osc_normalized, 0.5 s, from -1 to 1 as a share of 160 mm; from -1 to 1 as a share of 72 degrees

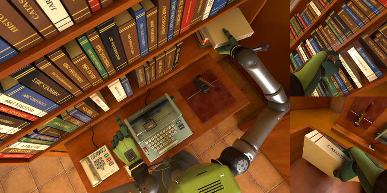R 568 -534 1402, 97 -25 2, 0 -8 -100, 30, tips 14 25 124, 21 70 125, 4 70 125, -12 69 122, -27 67 109. L 428 136 1491, 81 -2 -58, -58 2 -81, 0, tips 33 -78 95, 29 -110 121, 5 -40 64, -10 -38 59, -22 -37 55. Camera 264 84 2252, 28 -13 -95, -56 -83 -6

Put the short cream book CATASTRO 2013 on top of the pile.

[-0.001, 0.000, -0.006, 0.006, 0.002, 0.000, 0.26, 0.033, -0.184, 0.060, -0.001, 0.138, 0.035, -0.007, 0.072, 0.016, 0.001, 0.045, 0.010, -0.003, 0.026, 0.001, 0.000, 0.000, 0.000, 0.000, 0.000, 0.000, 1.00, 0.000, 0.000, 0.000, 0.000, 0.000, 0.000, 0.000, 0.000, 0.000, 0.000, 0.000, 0.000, 0.000, 0.000, 0.000]
